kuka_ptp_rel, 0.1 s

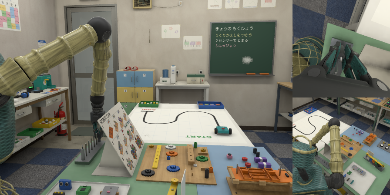R joints 121 5 36 107 -61 -38 28, 661 32 804, 0 0 -100, 68 -73 0, 15. Torso joints 613. Base. Camera -64 -1298 1309, 63 76 -18, 77 -64 -1

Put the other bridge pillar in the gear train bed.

GRIP(26.6)
